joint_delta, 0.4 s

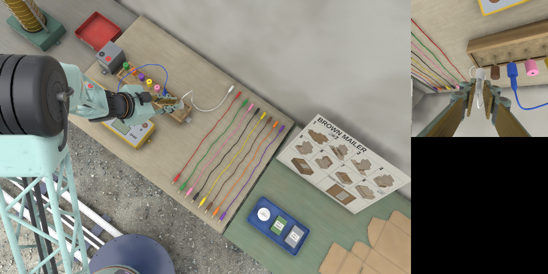R joints -37 44 122 -102 41 161, 756 277 172, 63 -32 -71, 45 89 0, 18. Torso joints 155. Camera 419 0 1282, 26 8 -96, 58 -81 9

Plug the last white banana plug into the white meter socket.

R500422511574471384506
